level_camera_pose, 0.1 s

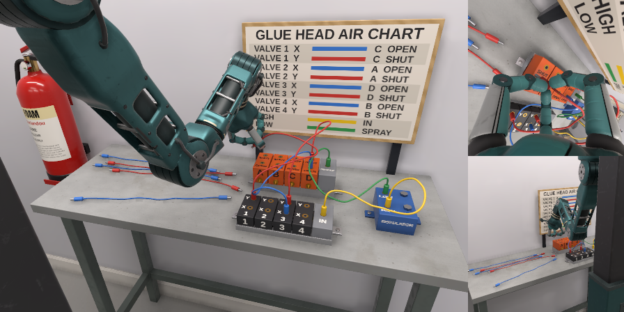R 43 403 797, 40 87 29, 91 -36 -20, 8, tips 0 -6 132, 13 7 136, -14 8 136. Base. Camera 534, -3 48 87, 100 5 0
R511601449540587529591464480008t500500500i500500500m500500500 B500500500

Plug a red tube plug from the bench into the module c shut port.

R525602449552583518585451479000t500500501i490494493m510494493
